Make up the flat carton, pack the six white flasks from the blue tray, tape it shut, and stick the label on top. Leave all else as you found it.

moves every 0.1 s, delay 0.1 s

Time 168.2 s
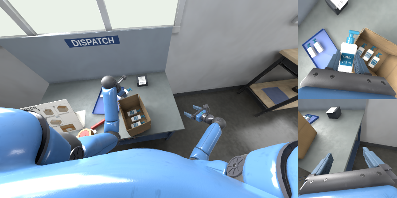C558 R582687342454557568583500556093e556653242 L451659359511593534567518428043e446650274

L531510454499518499500
L531514454497518499500
L523512465497514499500
L511506483498507500500
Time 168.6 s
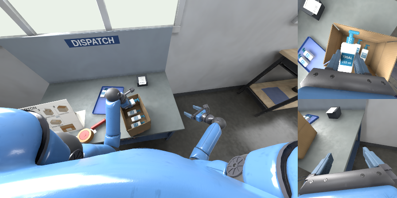C558 R582687342454557568583500556093e556653242 L465663339520593530545518413043e447653257

R500500500
hold
hold
hold
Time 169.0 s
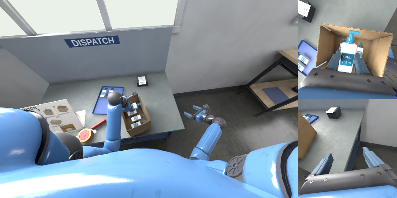C558 R582687341454557568583500556093e556653242 L467664335522594527539517410043e446653253

L499523497493500501500
L499547495487499503500
L499554496488499503500
L499553498491500502500
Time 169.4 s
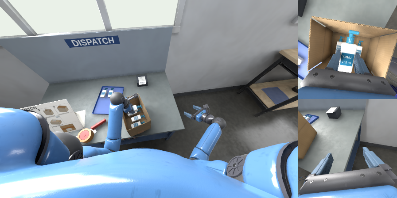C558 R582687342454557568583500556093e556653242 L467675334520597517540508409043e446653253

L499552499495500501500
L500551499498500501500
L500548499
L500542499500500500500
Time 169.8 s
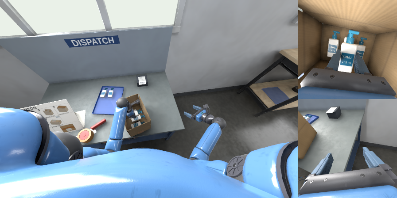C558 R582687341454557568583500556093e556653241 L467698334517598508540500408043e446653251

L500529500
L500515500501500500514
L500506500501500500511
L500501500
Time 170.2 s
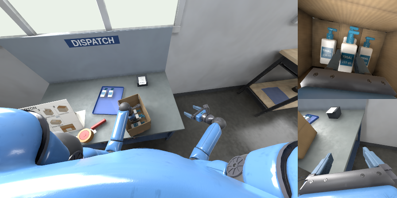C558 R582687341454557568583500556093e556653242 L467712333517598508540500408043e446653250

hold
hold
hold
L500498500
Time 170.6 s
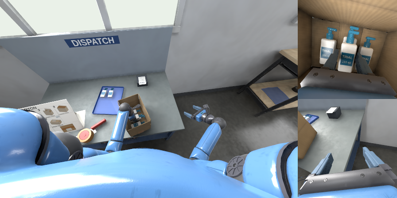C558 R582687341454557568583500556093e556653242 L467712334517598508540500408054e446653250

L500487500
L500474500
L500461500
L500452500
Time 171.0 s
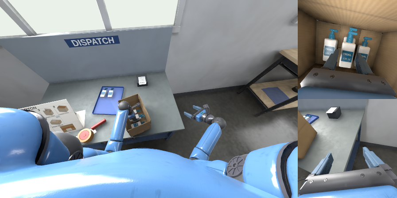C558 R582687341454557568583500556093e556653242 L467704334517598508540501408054e446653250

L500448500501500499500
L501447501503500499500
L501447502507500498500
L498450505511499497510
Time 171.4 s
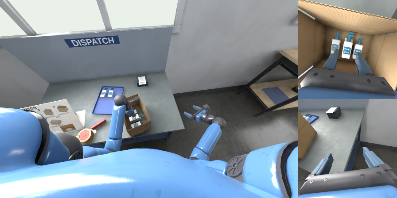C558 R582687341454557568583500556093e556653242 L467681334519597512540504408054e446653253

L487462518509492497500
L474476531505486496500
L467485538502483496500
L465489539501482497500
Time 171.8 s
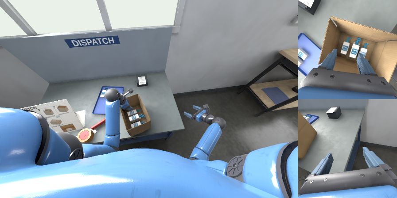C558 R582687342454557568583500556093e555653242 L457666346521594527556511418064e446653262

L465492538500483497500
L464495536498483498500
L464498535496483499500
L464502535496484500500
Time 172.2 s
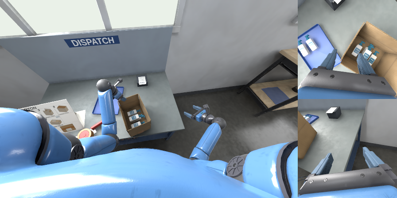C558 R582687341454557568583500556093e556653242 L442664362517594529576506435064e442649277

L463505535495484500500
L463507535495483500500
L463508535496483500500
L463509535496484500500
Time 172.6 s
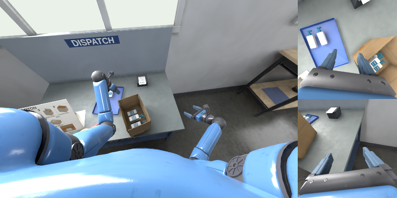C558 R582687341454557568583500556093e556653242 L428666375512596525588502453064e438645288

L463509534497484501500
L464509534498484501500
L464510535498484501500
L465510535498484501500
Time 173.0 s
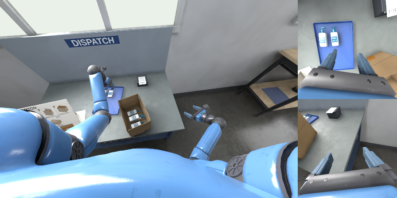C558 R582687341454557568583500556093e556653242 L411670391506597522597500475064e431636302

L465509533498484501500
L467508531498484500500
L478504520499489500500
L492501507
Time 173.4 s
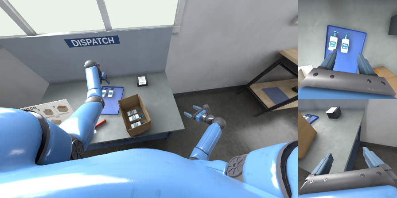C558 R582687341454557568583500556093e556653241 L396674404501598519600499499064e423621316

hold
hold
hold
hold
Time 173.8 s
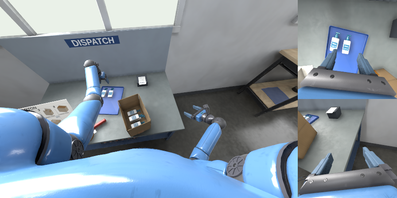C558 R582687341454557568583500556093e555653242 L396674405500598519600500500064e422618319

hold
L500500501
hold
hold
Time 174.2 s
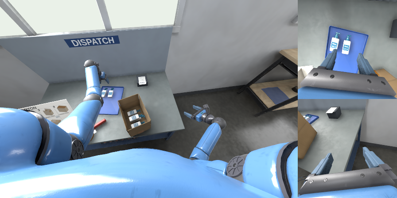C558 R582687341454557568583500556093e556653242 L396674405500598519600500500064e422618318

hold
R500501500 L500501500
R500505500e500505500 L500506500e500505500
R500512500e500513500 L500512500e500512500
R500519500e500519500 L500519500e500519500
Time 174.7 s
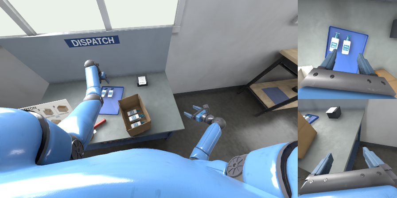C558 R582687342454557568583500556093e556653242 L396675406500598520600500500064e422618319

R500523500e500521500 L500523500e500521500
R500524500e500521500 L500525500e500521500
R500523500e500520500 L500523500e500520500
R500521500e500520500 L500520500e500520500
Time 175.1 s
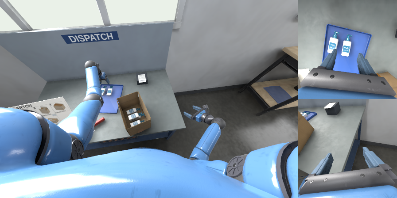C558 R582688341454557568583500556093e556653242 L396676405500598519600500500064e422618318

R500519500e500520500 L500519499e500520500
R500518500e500520500 L500519499e500520500
R500519500e500520500 L500520500e500520500
R500520499e500520500 L500519500e500520501
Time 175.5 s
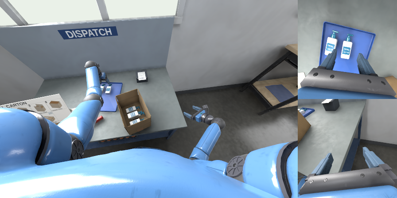C558 R582689342454557568583500556093e556653242 L396676405500598519600500500064e422618319

R500519499e500520500 L500518500e500520500
R500518500e500520500 L500518500e500520500
R500515500e500520500 L500515500e500520500
R500509500e500515500 L500509500e500515500
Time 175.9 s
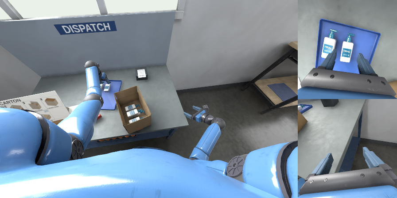C558 R582688341454557568583500556093e556653242 L396676405500598519600500500064e422618319

hold
hold
hold
hold
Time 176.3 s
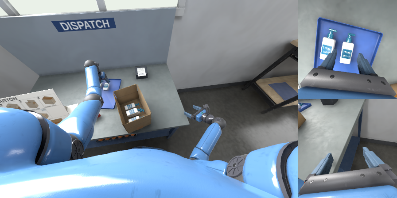C558 R582687341454557568583500556093e556653242 L396674405500598520600500500064e422618319

hold
L499512499500500501496
L499524499
L500527499499500500500
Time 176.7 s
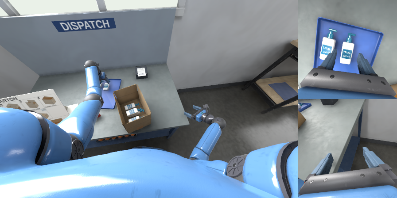C558 R582687341454557568583500556093e555653242 L396677405500598520600500500064e422618318

L500523500
L500518500
L500512500
L500505500
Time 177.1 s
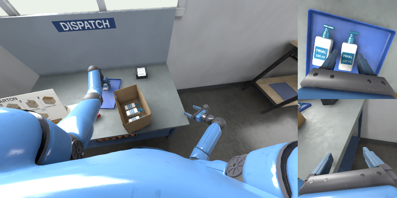C558 R582687341454557568583500556093e556653242 L396687405500598518600500500060e422616320

hold
hold
L500499500500500500474
hold
hold
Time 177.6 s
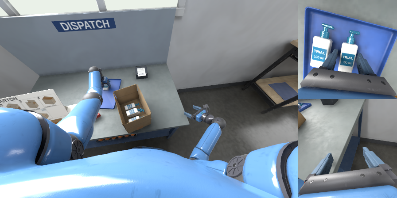C558 R582687341454557568583500556093e556653242 L396689405500598519600500500060e422616320

hold
hold
hold
L500499500
L500492500
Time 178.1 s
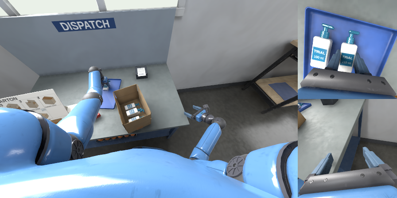C558 R582687341454557568583500556093e556653242 L396688405500598519600500500043e422616320

L500483500
L500473500
L500468499
L500479499
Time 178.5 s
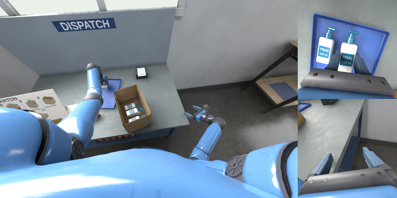C558 R582687341454557568583500556093e556653242 L396679405500598519600500500043e422618319

L500493499
hold
hold
hold
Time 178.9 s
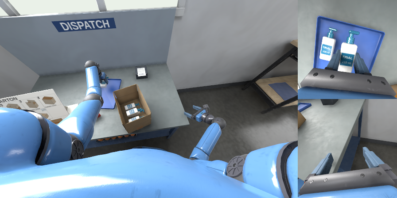C558 R582687341454557568583500556093e556653242 L396676405500598518600500500043e422618319

R500496499e500497500 L500496500e500497500
R500489499e500490500 L500489500e500491500
R500482500e500483500 L500482500e500484499
R500477500e500480500 L500477500e500481499
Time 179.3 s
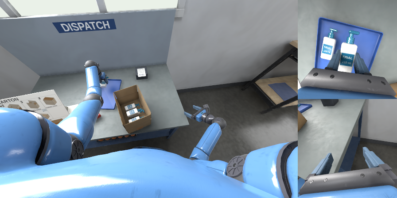C558 R582686341454557568583500556093e555654241 L395675405500598519600500500043e422619319

R500476500e500480500 L500475500e500481500
R501478500e500481500 L500478500e500481500
R501480500e500481500 L500480500e500481499
R500481500e500480500 L500481500e500482499
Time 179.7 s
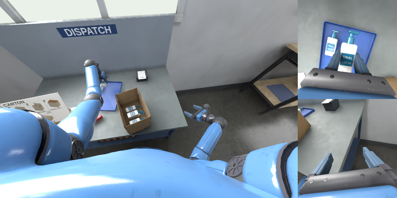C558 R582685341454557568583500556093e556654242 L395674405500598519600500500043e422619319

R500481500e500480500 L500480500e500481499
R500481500e500480500 L500481499e500481499
R500480500e500480500 L500480499e500481499
R500480499e500480500 L500481500e500481499
